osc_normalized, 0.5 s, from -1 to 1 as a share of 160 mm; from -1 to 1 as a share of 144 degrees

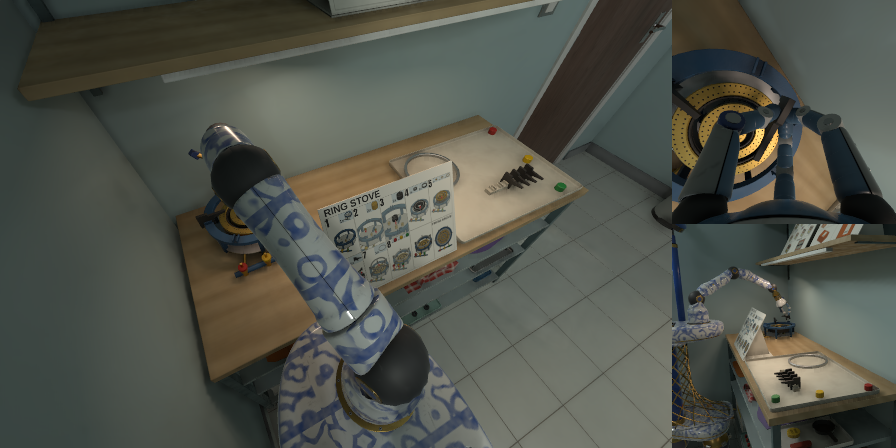R 761 104 972, 49 3 -87, 40 -90 19, 3, tips 0 -13 146, 5 5 144, -6 5 144. Base. Camera 7 117 1600, 55 -28 -79, -46 -89 0

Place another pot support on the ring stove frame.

[0.132, 0.284, -0.082, -0.014, -0.004, 0.034, 0.92, 0.000, 0.000, 0.000, 0.000, 0.000, 0.000, 0.000, 0.000, 0.000, 0.000, 0.000, 0.000]
